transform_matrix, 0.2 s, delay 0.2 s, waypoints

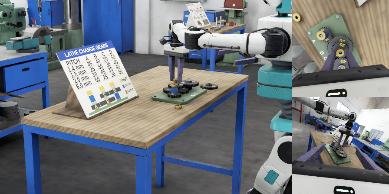R 366 -179 1036, 56 82 -7, 81 -54 22, 128. L 554 39 944, 0 0 -100, 96 -29 0, 39. Base. Camera -395 2007 1441, 48 -84 -26, -87 -50 0
right matrix: -0.143 0.813 0.564 0.366 0.180 -0.539 0.823 -0.179 0.973 0.220 -0.070 1.036; gripper: 0.128
left matrix: 0.292 0.956 0.000 0.554 0.956 -0.292 -0.004 0.039 -0.004 0.002 -1.000 0.944; gripper: 0.039
base: 0.000 0.000 0.000

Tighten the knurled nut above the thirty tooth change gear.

right matrix: -0.143 0.812 0.566 0.366 0.181 -0.541 0.822 -0.178 0.973 0.220 -0.070 1.035
left matrix: -0.271 0.963 -0.001 0.554 0.963 0.271 0.002 0.039 0.002 0.000 -1.000 0.943; gripper: 0.020
